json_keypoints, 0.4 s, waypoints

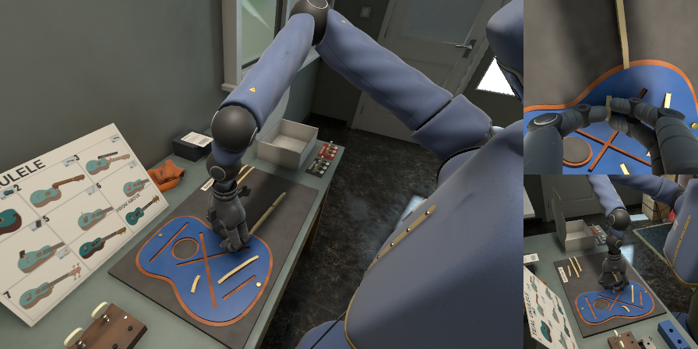R 513 185 29, -2 1 -100, -100 7 2, 1, tips 0 -16 159, 15 7 160, -15 8 161. Base. Camera 171 483 625, 49 -62 -62, -76 -65 6
{"arm": {"points": [515.1, 183.3, 148.6, 523.6, 184.1, 28.5, 502.8, 185.6, 28.8], "thumb": [0.0, -15.9, 159.2], "index": [15.2, 7.4, 160.0], "middle": [-15.2, 7.6, 160.9]}, "base": [0.0, 0.0, 0.000]}

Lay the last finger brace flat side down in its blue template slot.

{"arm": {"points": [514.9, 183.3, 149.1, 531.4, 183.6, 28.9, 494.7, 186.1, 29.5], "thumb": [0.0, -23.6, 159.2], "index": [15.2, 19.3, 159.9], "middle": [-15.2, 19.5, 160.9]}, "base": [-0.1, 0.0, 0.000]}
